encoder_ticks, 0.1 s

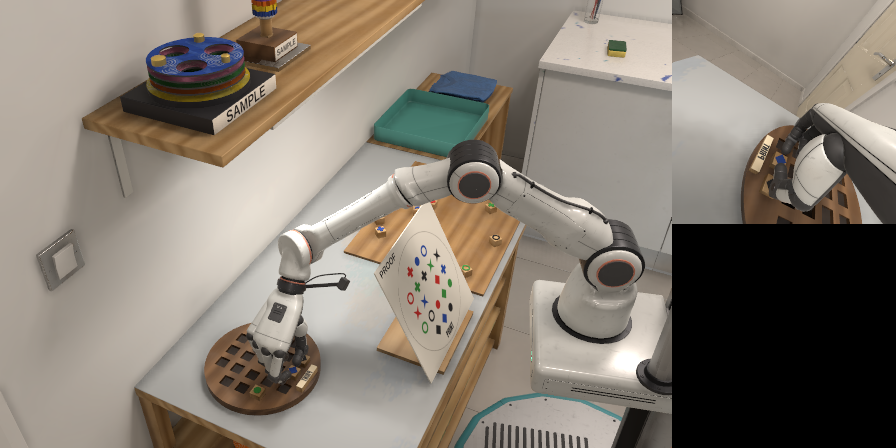R joints -7 51 76 31 60 -111, 710 213 793, -7 2 -100, 29 96 0, 10, tips 25 41 155, 26 83 158, 9 62 97, -14 58 87, -30 57 78. Torso joints 485. Base. Camera 368 1173 1971, 18 -78 -60, -98 -22 -2
1973,2630,2908,2403,2728,783,10,25,41,155,26,83,158,9,62,97,-14,58,87,-30,57,78,485,0,0,2048

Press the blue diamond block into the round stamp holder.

1973,2628,2907,2401,2730,785,20,24,34,155,24,95,157,9,62,100,-14,58,90,-30,57,80,485,0,0,2048
